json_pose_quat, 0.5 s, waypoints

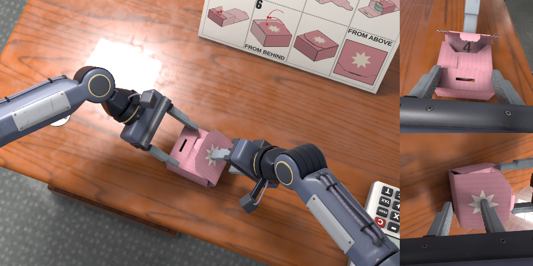R 489 -104 74, 14 58 -80, 18 78 60, 43. L 511 -6 66, -17 -80 -58, -98 21 0, 77. Base. Camera 139 -130 1294, 31 7 -95, 22 -97 0
{"right": {"position": [0.489, -0.104, 0.074], "rotation": [0.036, 0.109, 0.943, 0.314], "gripper": 0.043}, "left": {"position": [0.511, -0.006, 0.066], "rotation": [0.356, 0.559, -0.691, 0.288], "gripper": 0.077}, "base": [0.000, 0.000, 0.000]}

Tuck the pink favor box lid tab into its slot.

{"right": {"position": [0.493, -0.090, 0.060], "rotation": [0.035, 0.109, 0.950, 0.291]}, "left": {"position": [0.511, -0.005, 0.062], "rotation": [0.355, 0.561, -0.691, 0.284]}}
